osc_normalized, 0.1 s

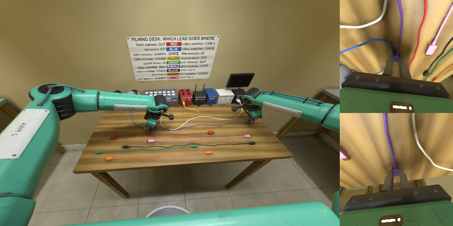R 598 -561 31, -1 -43 -90, 100 1 -1, 16. L 585 94 31, 9 41 -91, -98 22 0, 16. Base. Head -4 43. Camera 139 -8 562, 73 -5 -69, -7 -100 0

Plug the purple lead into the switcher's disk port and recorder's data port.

[0.022, 0.027, 0.072, -0.002, 0.013, 0.097, 1.00, 0.021, -0.018, 0.069, -0.001, -0.001, -0.070, 1.00, 0.000, 0.000, 0.000, 0.000, 0.000]
